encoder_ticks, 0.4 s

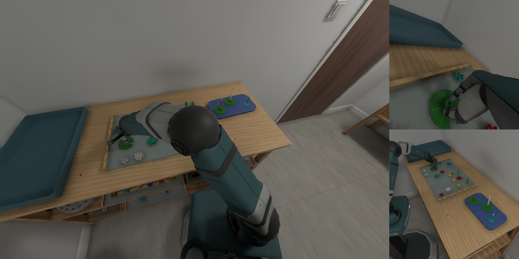R joints -62 35 93 14 19, 344 587 26, -15 14 -98, 68 73 0, 7, tips 15 31 124, 16 61 125, 7 44 68. Torso joints 492. Camera 14 181 615, 60 6 -80, 10 -99 0
1343,2441,3107,2207,2263,7,15,31,124,16,61,125,7,44,68,492

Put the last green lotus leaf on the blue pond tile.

1343,2434,3104,2215,2263,0,16,36,123,16,56,124,7,44,66,492
